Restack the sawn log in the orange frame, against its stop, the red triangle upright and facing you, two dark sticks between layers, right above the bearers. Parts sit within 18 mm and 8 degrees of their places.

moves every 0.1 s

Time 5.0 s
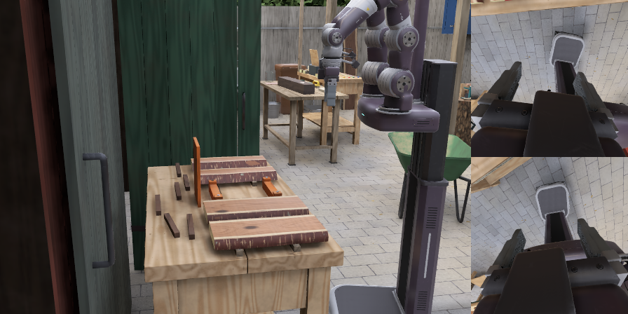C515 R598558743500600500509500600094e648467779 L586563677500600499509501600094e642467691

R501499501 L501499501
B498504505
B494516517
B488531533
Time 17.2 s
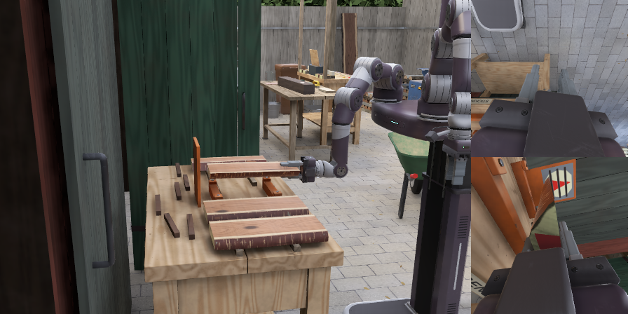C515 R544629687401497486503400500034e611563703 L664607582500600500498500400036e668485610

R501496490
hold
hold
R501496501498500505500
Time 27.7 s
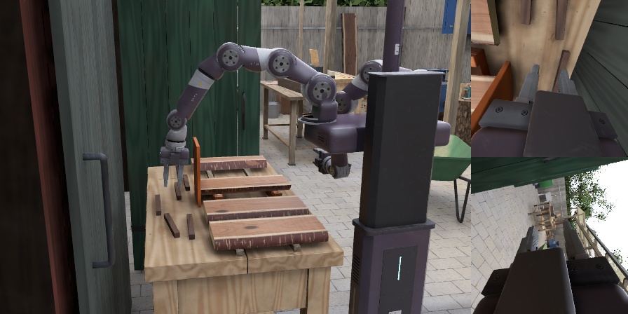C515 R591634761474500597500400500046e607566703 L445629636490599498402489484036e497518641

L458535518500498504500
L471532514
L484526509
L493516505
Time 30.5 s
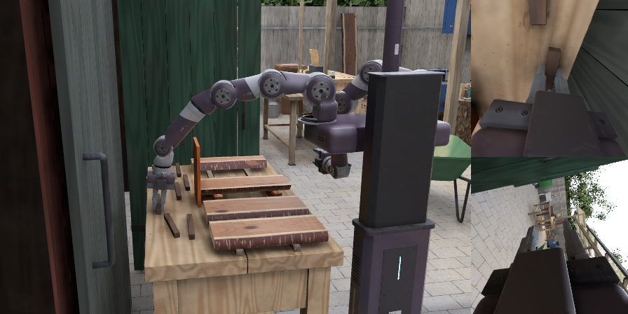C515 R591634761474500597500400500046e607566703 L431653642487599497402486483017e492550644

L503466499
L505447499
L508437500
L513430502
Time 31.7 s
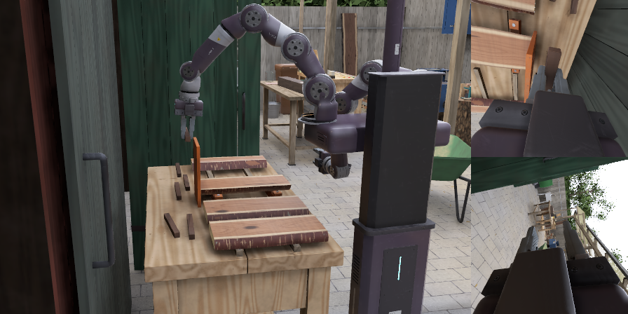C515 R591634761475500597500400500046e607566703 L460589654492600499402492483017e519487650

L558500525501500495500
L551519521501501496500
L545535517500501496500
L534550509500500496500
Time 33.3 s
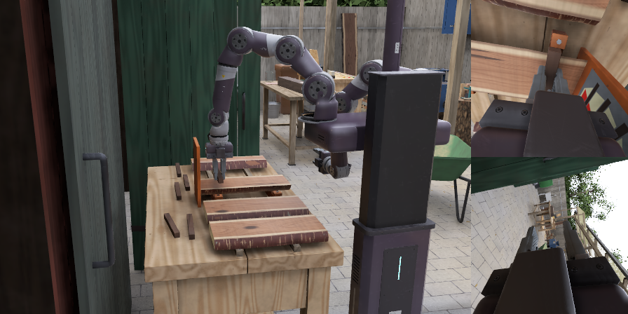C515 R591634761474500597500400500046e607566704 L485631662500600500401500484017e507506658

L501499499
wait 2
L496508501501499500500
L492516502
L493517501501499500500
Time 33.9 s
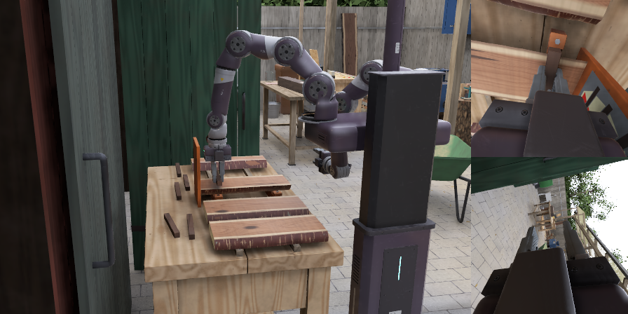C515 R591634761474500597500400500046e607566704 L483634662500600500401500483017e505510658

L497513500
L500507499
L502502499501500501519
hold
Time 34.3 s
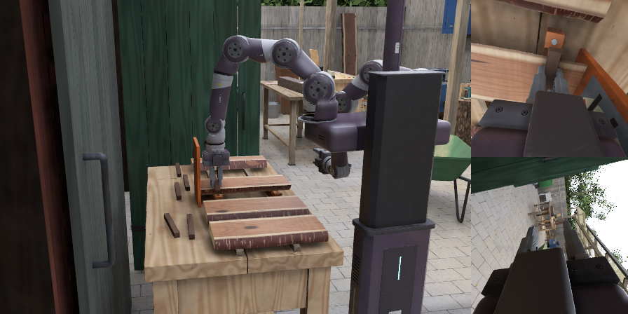C515 R591634761474500597500400500046e607566704 L482638662500600501402500483025e504513658

L501500499
hold
hold
hold
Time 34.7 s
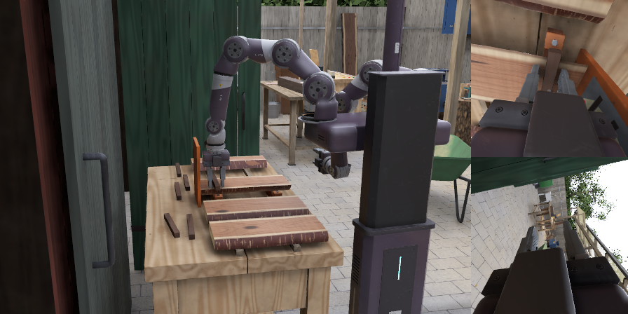C515 R591634761474500597500400500046e607566704 L482638662500600501402500483036e504513658

hold
hold
hold
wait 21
L503484499
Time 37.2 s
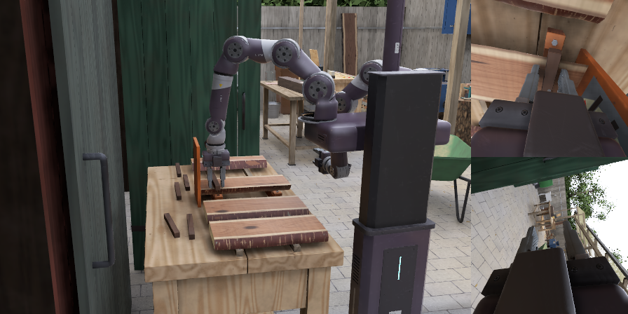C515 R591634761474500597500400500046e607566704 L482638662500600502402500483036e504513658

L506468498
L510453494500499500500
L513446488500498500500
L509451479500497499500
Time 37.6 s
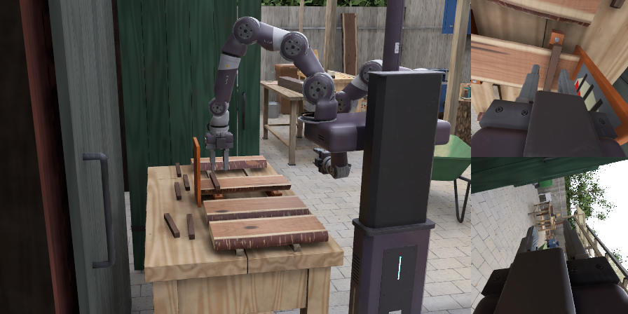C515 R591634761475500597500400500046e607566704 L486618659499600502402499481036e512498655

L502463470499497499500
L490480460499497499500
L480493452499496499500
L471507448499495499500
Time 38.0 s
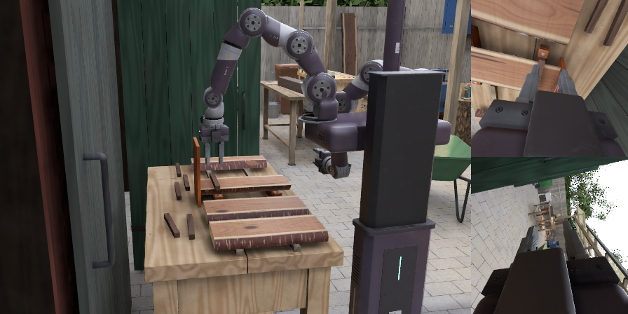C515 R591634761474500597500400500046e607566703 L480611642500600501403500475036e515492644

L466517447499495500500
L463524450499495500500
L463529453499496501500
L462533455499497501500
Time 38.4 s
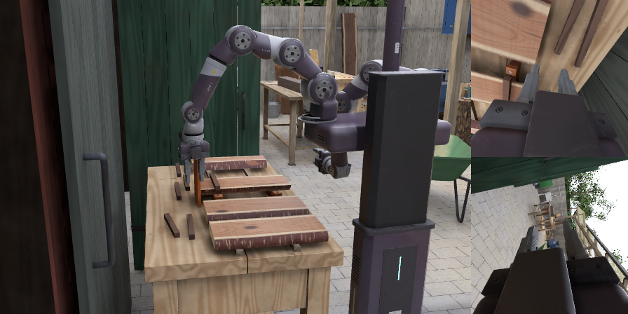C515 R591634761474500597500400500046e607566704 L464622622501600501405501469036e505505632

L461536457499497501500
L463538463
L468540470
L478537479
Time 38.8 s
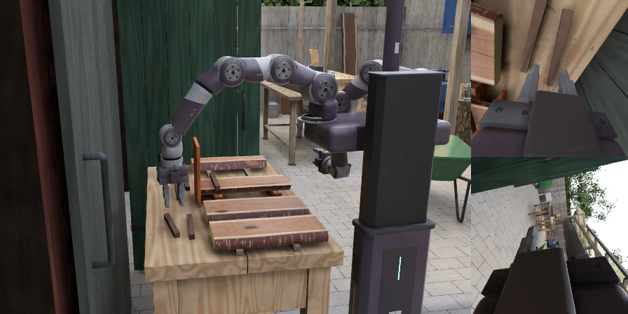C515 R591634761474500597500400500046e607566704 L450639608501600501406501467036e497528623

L488529488
L495517495
hold
hold
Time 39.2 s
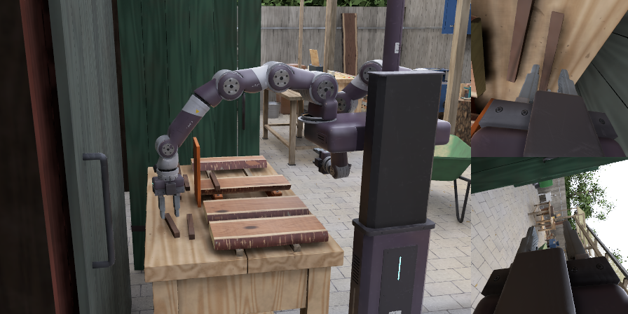C515 R591634761474500597500400500046e607566704 L447645606500600500406500467036e496539621

hold
hold
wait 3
L501499501
hold
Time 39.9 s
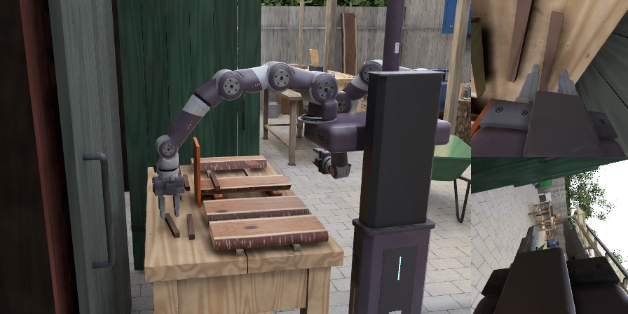C515 R591634761474500597500400500046e607566704 L447645606500600500406500467036e496539621

hold
hold
L504507499
L505514498
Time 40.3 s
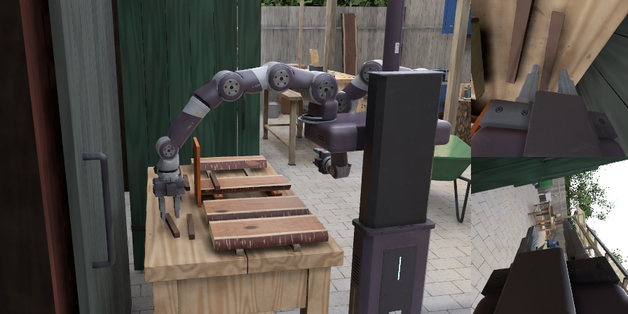C515 R591634761474500597500400500046e607566704 L448647606500600500405500467036e495539621

L505518498
L502517499
L501513500
L501507500500500500464
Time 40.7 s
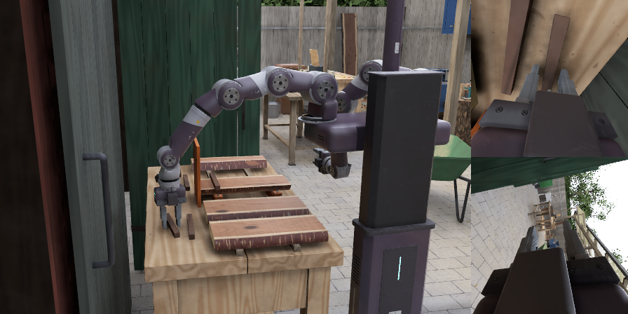C515 R591634761474500597500400500046e607566704 L448654605500600500405500467033e495546621

hold
hold
hold
L504485501
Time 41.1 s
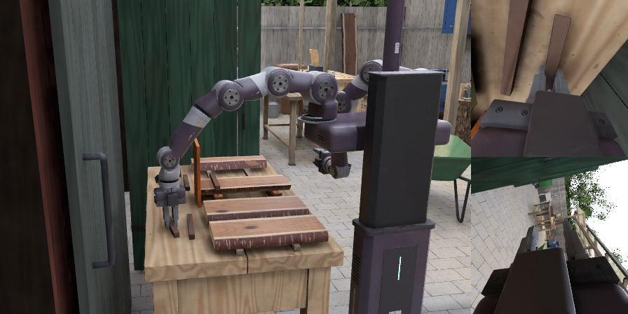C515 R591634761474500597500400500046e607566704 L448654605500600500405500467017e495547621

L508469502
L517455505
L529449510
L540450516500501499500
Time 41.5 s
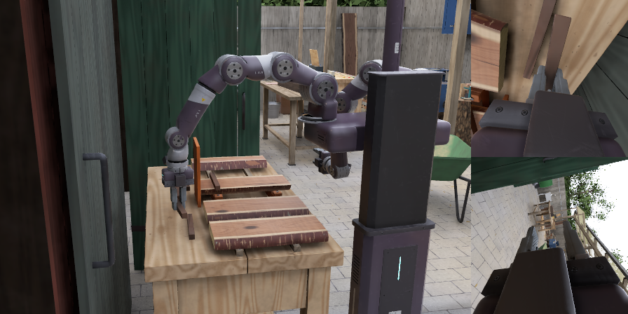C515 R591634761475500597500400500046e607566704 L456636608499600500405499467017e498527622

L548456522
L552466527500502499500
L555474531501503499500
L557482535501504499500
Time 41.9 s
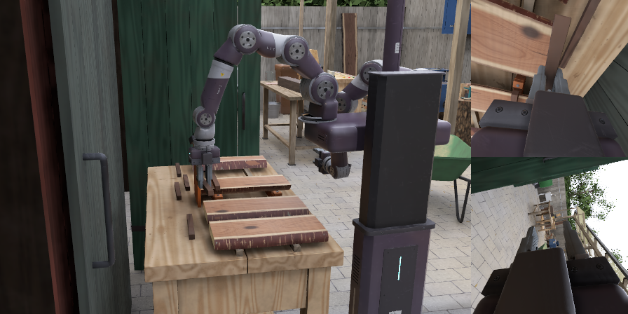C515 R591634761475500597500400500046e607566704 L478623620499600500404499471017e508504628

L556488537500504499500
L556492540500504499500
L554496542500504498500
L553499543501504499500
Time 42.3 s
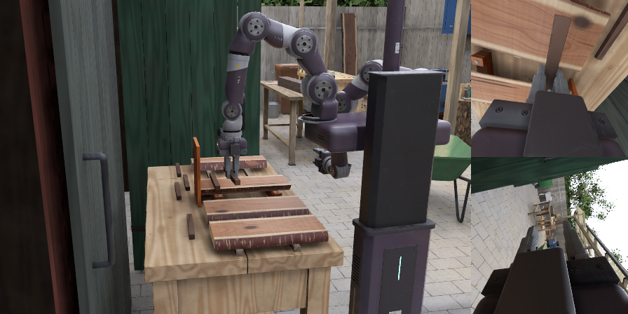C515 R591634761475500597500400500046e607566704 L497620634499600499403499476017e516495638

L551501545501504499500
L550503546500504499500
L547505547500504499500
L544506549500503500500
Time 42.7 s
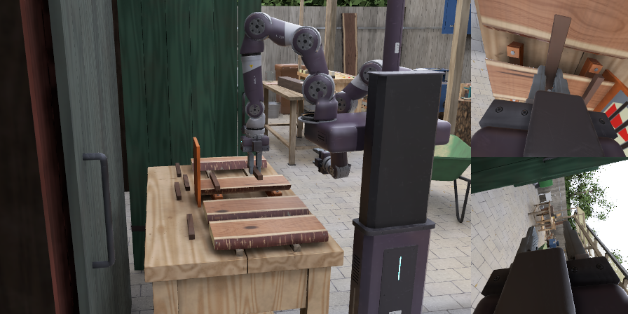C515 R591634761475500597500400500046e607566703 L519623656500600499402500482017e521495654

L541507551501502500500
L538510549
L531513546
L522516534
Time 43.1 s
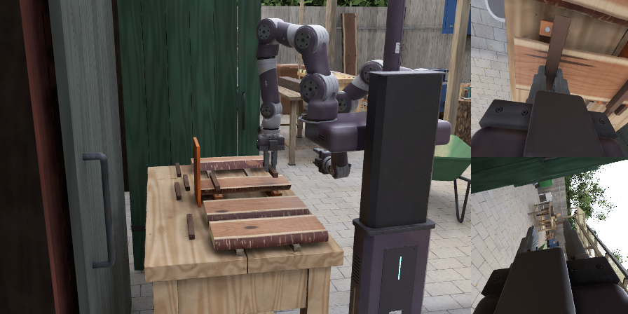C515 R591634761475500597500400500046e607566703 L534627676500600499401499483017e533499675

L514517522
L507511511
hold
hold
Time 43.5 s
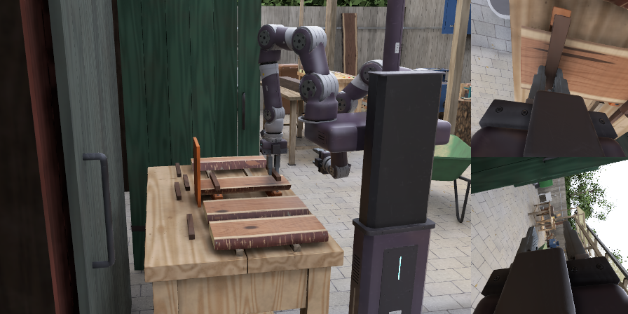C515 R591634761474500597500400500046e607566703 L536632680500600500401500483017e535504682

hold
L499507502
L497514504
L498515503501500501500
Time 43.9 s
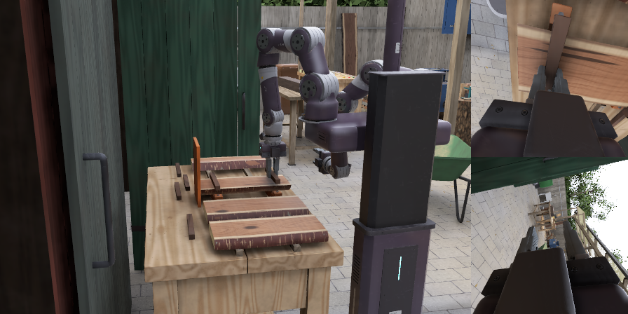C515 R591634761474500597500400500046e607566703 L535635681500600500401500483017e534507684

L500511501
L501506500
L501502499500500500519
hold
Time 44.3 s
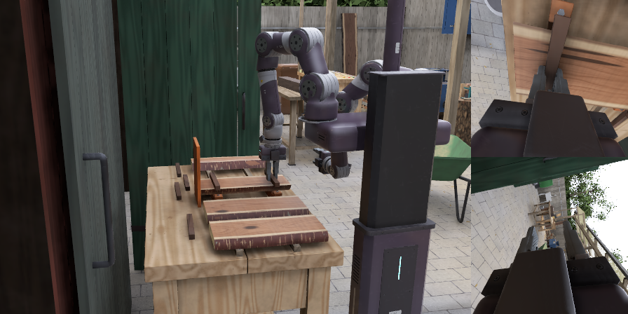C515 R591634761474500597500400500046e607566703 L535638682500600501401500483031e533510685

L501500499
hold
hold
hold
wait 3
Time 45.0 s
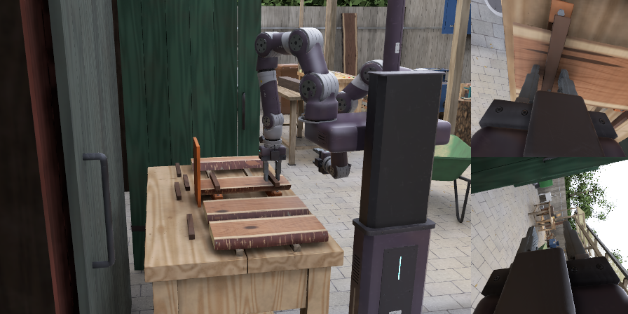C515 R591634761474500597500400500046e607566703 L535638682500600501401500483036e532511685

L498486506505503504500
L494474514511508508500
L488469525518515513500
L482470535523521516540
